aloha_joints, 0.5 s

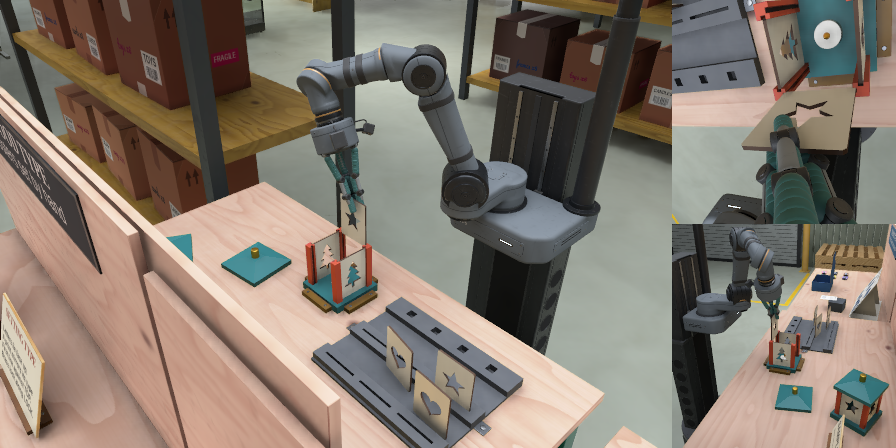R joints -4 54 15 91 -22 115 -120, 436 -128 226, 0 43 -90, 50 -78 -37, 9. Torso joints 729. Base. Camera 1196 726 914, -53 -65 -54, -76 64 -3
[-0.065, 0.945, 0.268, 1.586, -0.387, 2.005, -2.102, 0.07, 0.729, 0.000, 0.000, 0.000]

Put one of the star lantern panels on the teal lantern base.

[-0.201, 1.113, 0.378, 1.674, -0.272, 1.750, -2.060, 0.00, 0.729, 0.000, 0.000, 0.000]
